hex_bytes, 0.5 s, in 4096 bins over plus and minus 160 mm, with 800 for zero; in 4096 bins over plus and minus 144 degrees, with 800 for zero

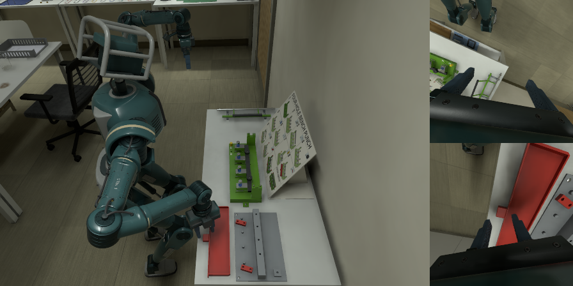R -74 951 572, 2 100 -7, 90 1 43, 43. L -162 651 1318, 0 100 0, -19 0 98, 110. Base. Camera 1007, -3 67 74, 100 4 0

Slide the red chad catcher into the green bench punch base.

80F7EE8217B27A85C99B4800800800800800800000800800800
